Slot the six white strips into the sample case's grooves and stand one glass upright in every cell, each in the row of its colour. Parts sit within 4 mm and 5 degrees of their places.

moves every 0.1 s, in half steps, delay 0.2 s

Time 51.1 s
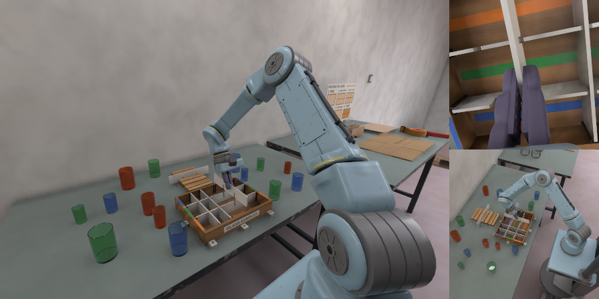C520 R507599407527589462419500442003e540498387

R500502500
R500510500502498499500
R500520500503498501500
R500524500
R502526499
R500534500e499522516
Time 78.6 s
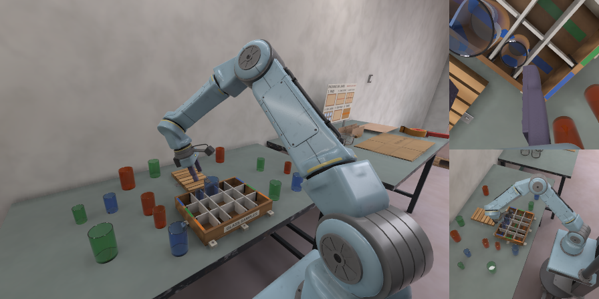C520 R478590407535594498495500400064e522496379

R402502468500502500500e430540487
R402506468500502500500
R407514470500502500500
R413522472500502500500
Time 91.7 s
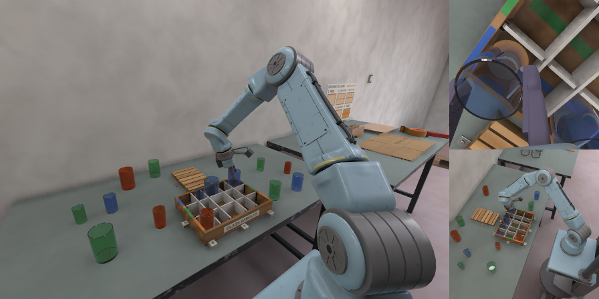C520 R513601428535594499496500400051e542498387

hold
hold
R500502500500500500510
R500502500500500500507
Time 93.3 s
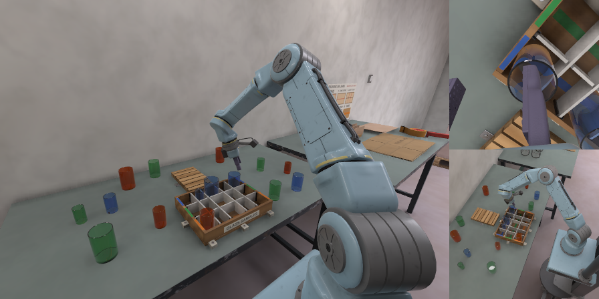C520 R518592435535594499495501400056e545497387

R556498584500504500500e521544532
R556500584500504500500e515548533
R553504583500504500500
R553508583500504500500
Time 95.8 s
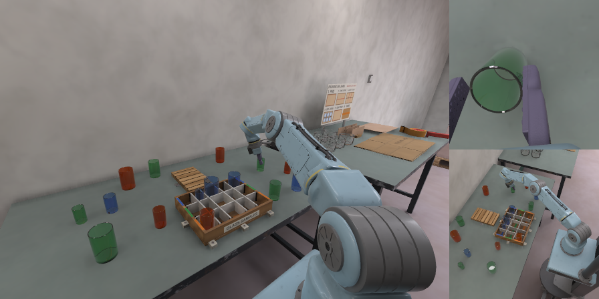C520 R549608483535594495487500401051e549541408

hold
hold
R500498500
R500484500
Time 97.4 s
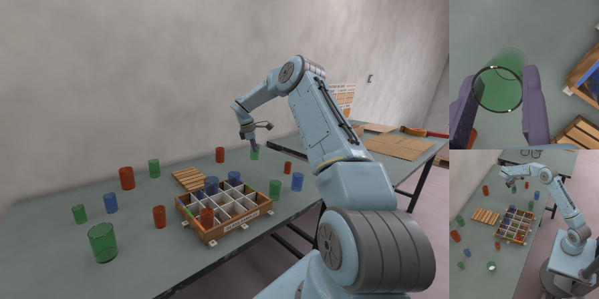C520 R535581456535594495485501401038e551502392

R452500405498502501500
R452500405498502501500
R453500407500502500500
R450500406500502500500
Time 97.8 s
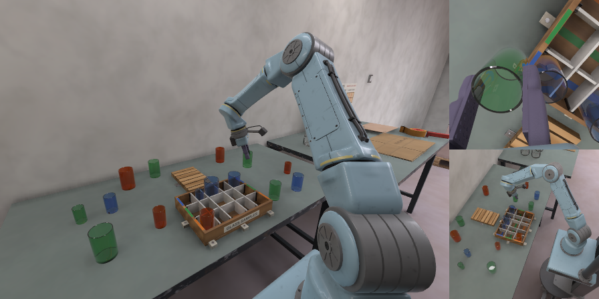C520 R525581435535594494483500401038e550492383

R454506409e485476472
R461526421
R471544441
R481550465
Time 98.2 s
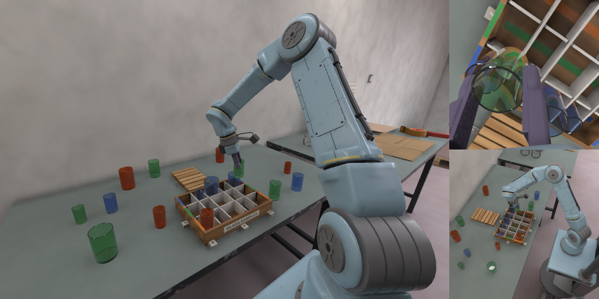C520 R515582414535594494482500402038e546484375

R492544484500502500500
R496526497
hold
R501500502
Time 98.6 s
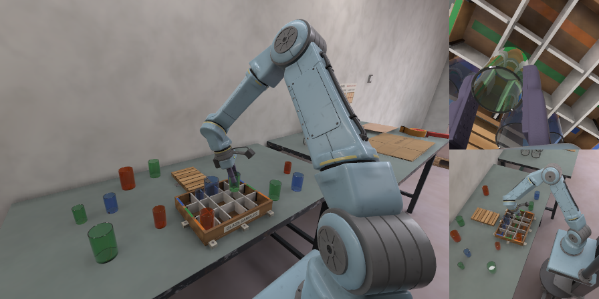C520 R511591408535594494482500402038e542487377

hold
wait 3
R502498499
hold
hold
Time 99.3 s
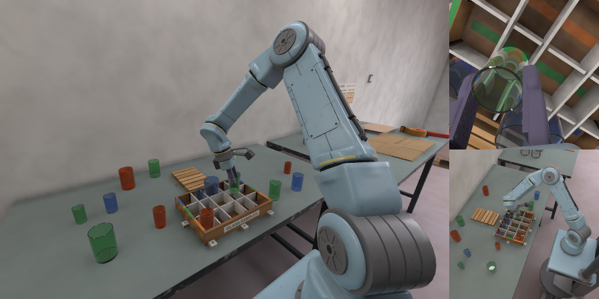C520 R511592408535594494481500402038e542487377

hold
R500514500
R501526502
R501530502498500501500
R500530500
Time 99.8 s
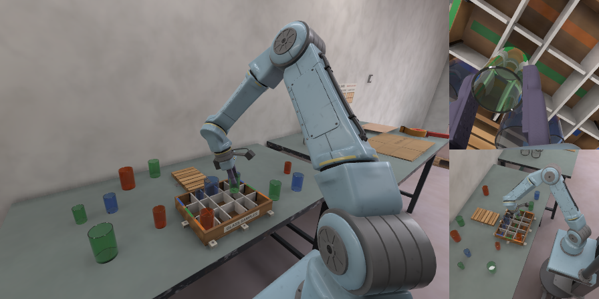C520 R511592408534594494481500402038e542488378

R500538500
R498544501
R500538500
R500524500e500516513
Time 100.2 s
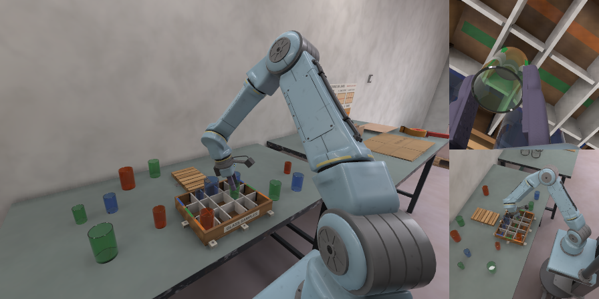C520 R512599408534594493481499402038e541492382

hold
hold
R500504500500500500510
R500504500500500500508
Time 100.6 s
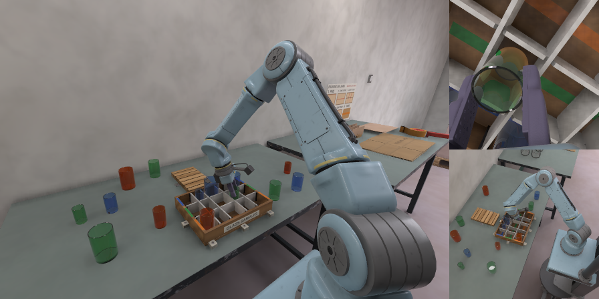C520 R512606408534594493481499402038e540496385

hold
hold
R500496500
R499480498
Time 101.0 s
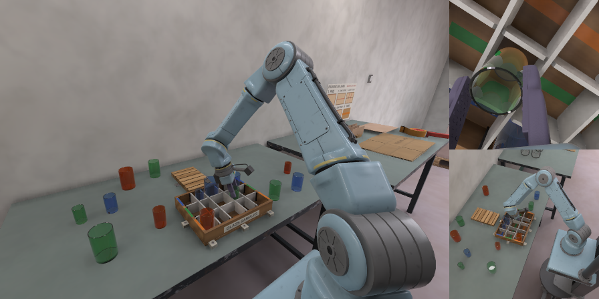C520 R512607408534594493481499402046e540496385

R501464497
R509454500
R525454505500504500500
R556462516500508500500
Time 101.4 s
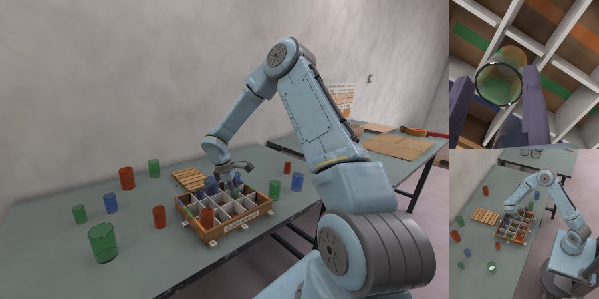C520 R512603407534594493481499402046e541493383

R586474525500510500512
R601488528500512500500e562486492
R604496529500512500500e562494497
R602504530500512500500e556498500
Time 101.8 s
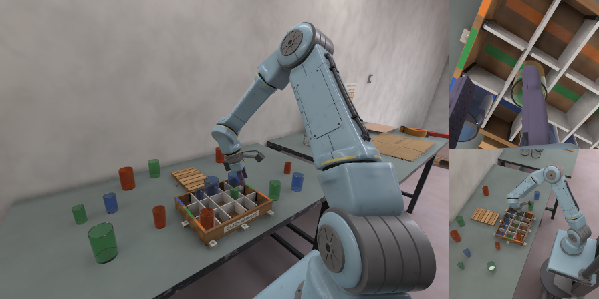C520 R523595410534594491477500403048e549487378

R596508528502512499500e548502502
R575514522502508499500e537508505
R550518514499506498500
R522512507
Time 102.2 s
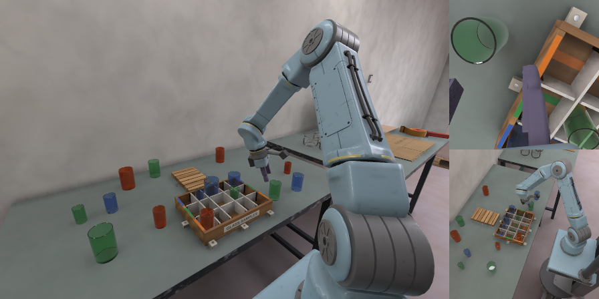C520 R545595417533594489468500405058e561486378

R505504502
R500500500
hold
R500502500
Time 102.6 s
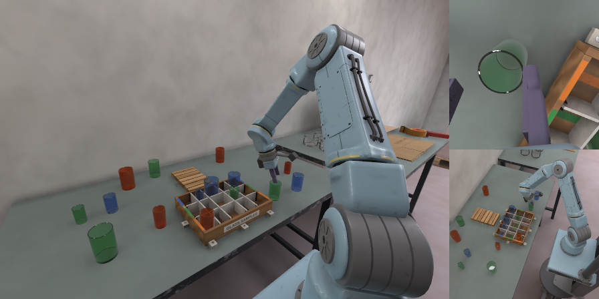C520 R552597418533594487465500406058e564488379

R499514498
R499526498
R500530500
R501528502
R500526504
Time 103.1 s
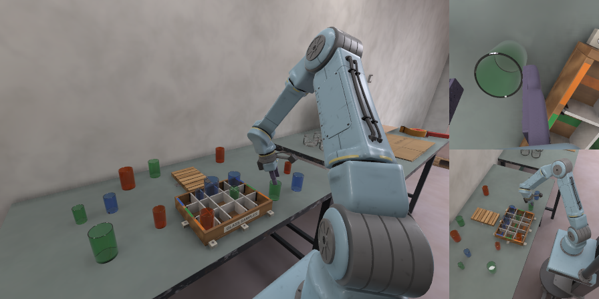C520 R552600418533594487465500406058e564489381

R500524504
R501514502
hold
hold
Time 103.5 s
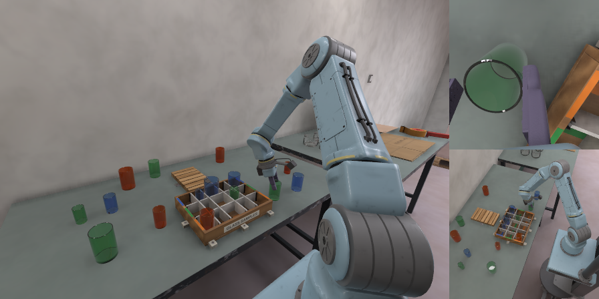C520 R552606419533594487465500406058e563493384

R500500500500500500460
R500500500500500500460
R500500500500500500460
R500500500500500500460
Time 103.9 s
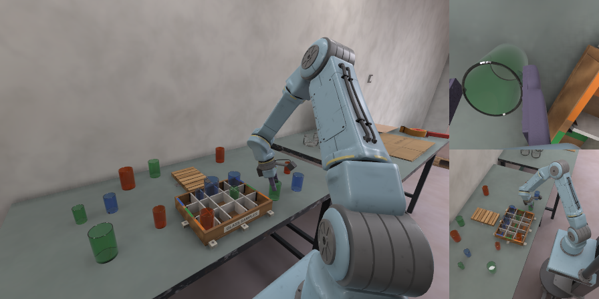C520 R552607419533594487465500406055e563493384

R500500500500500500490
R500500500500500500490
R500498500500500500490
R500484500
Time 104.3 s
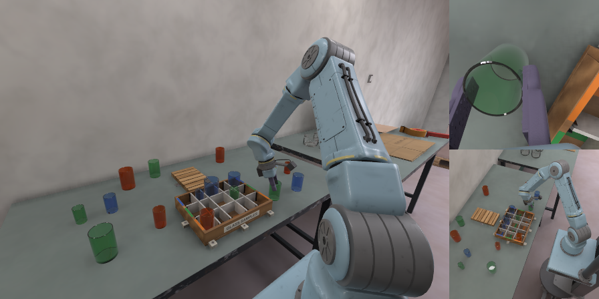C520 R552607419533594487465500406044e563493384

R497464499
R490442494
R478428489500502500500
R459428479500504500500
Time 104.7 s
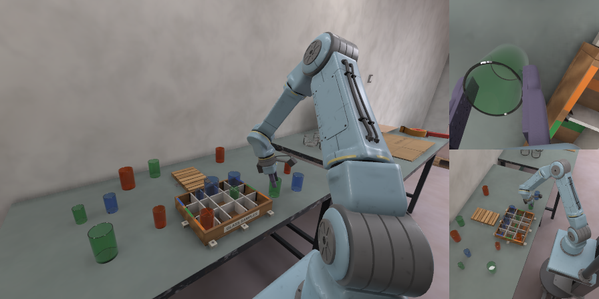C520 R552603419533594488465500406044e563491382

R442440472e480468466
R425456465500502500500e473478476
R415468459500504500500
R407480457500504500500
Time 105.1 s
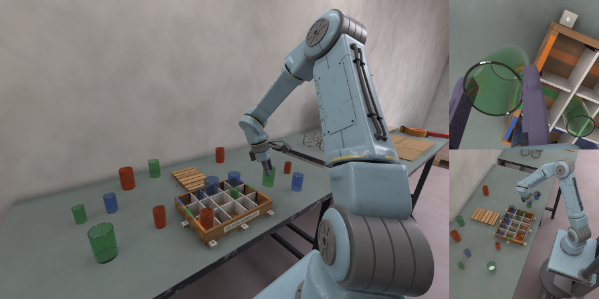C520 R543588415533594487464500407044e560483373

R407490457500504500500
R404498456
R404500456498504501500
R404500456498504501500
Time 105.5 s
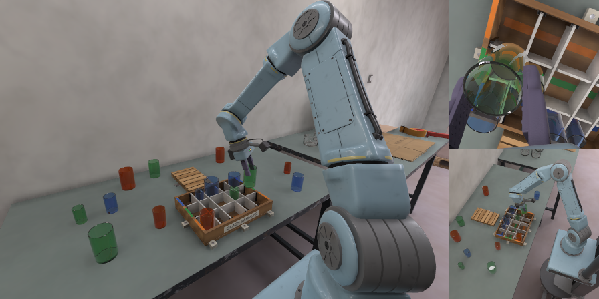C520 R521583404532594487461501408044e551480370

R403500454500504500500e451514506
R406504455500504500500
R407508457
R410514457500504500500
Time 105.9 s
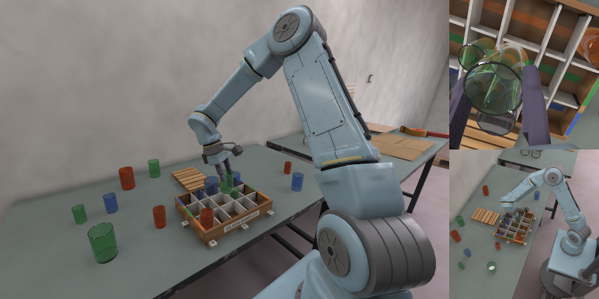C520 R500583394532594486458500409044e539482371

R416522461
R437528470
R465530485
R487520493501502502500
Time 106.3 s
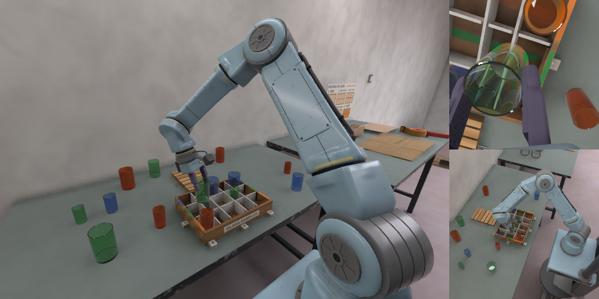C520 R482586386532594485456501410044e526487372

hold
hold
hold
R497512504497500499500
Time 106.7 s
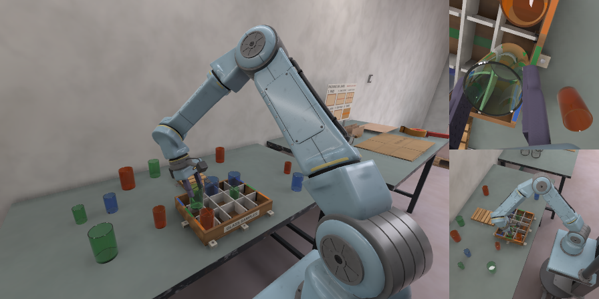C520 R477591384531594485456501410044e522490373

R497524504
R497530504e494522519
R499530503
R501538502
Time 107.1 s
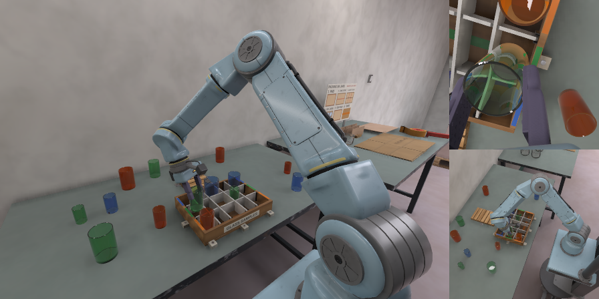C520 R477594385532593484455500410044e521492375

R500544500
R499538498
R500524500
R500512500
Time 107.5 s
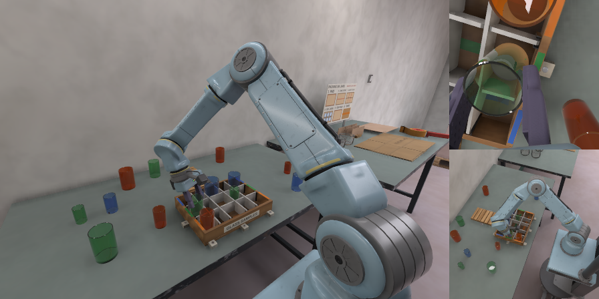C520 R477603385532593484456500410044e519497379

hold
hold
R500502500500500500510
R500502500500500500508
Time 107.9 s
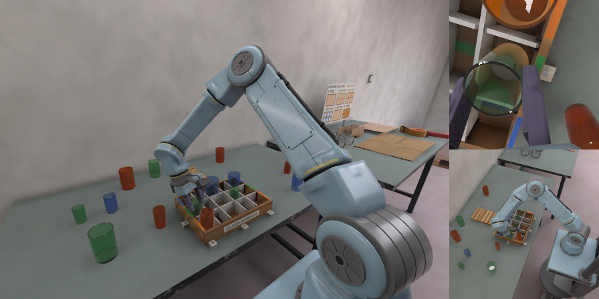C520 R477605385532593484455500411044e517499380

hold
hold
R500490500
R499472498
